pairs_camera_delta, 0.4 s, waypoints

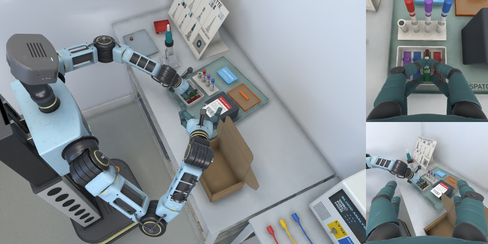R 60 -33 1004, 7 -59 81, 99 12 0, 112, tips 19 -66 131, 19 66 131, -19 66 131, -19 -66 131. L 23 -150 1381, 41 19 89, 58 70 -42, 0, tips 19 6 130, 19 -7 130, -19 -13 131, -19 14 130. Base. Camera 1174, 0 -51 -86

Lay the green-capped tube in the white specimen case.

R: position x=+0 y=-1 z=+0 rotation rx=+0.0 ry=+0.1 rz=+0.0 | L: position x=+0 y=+8 z=+14 rotation rx=-0.6 ry=-0.2 rz=-0.3 thumb thumb_x=+0 thumb_y=-2 thumb_z=-1 index index_x=+0 index_y=+4 index_z=-1 middle middle_x=+0 middle_y=+4 middle_z=-2 ring ring_x=+0 ring_y=-4 ring_z=-1 | base forward=+0 left=+0 turn_left=+0.0
